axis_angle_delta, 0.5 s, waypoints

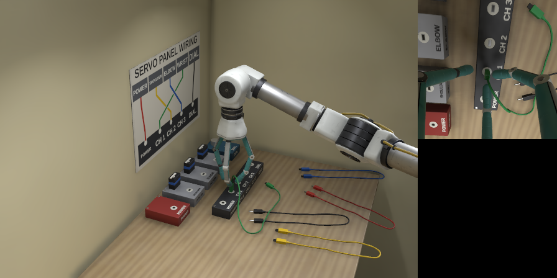R 701 -506 828, -3 3 -100, -81 58 4, 30, tips 0 -33 200, 14 8 199, -14 7 199. Base. Camera 503 700 1587, 19 -87 -46, -97 -22 1

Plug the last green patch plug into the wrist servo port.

position: -3.5 -2.7 6.6; rotation: -0.02 -0.07 1.00 16.1; thumb: 0.0 0.0 0.0; index: 0.0 0.0 0.0; middle: 0.0 0.0 0.0
base: 0.0 0.0 0.0
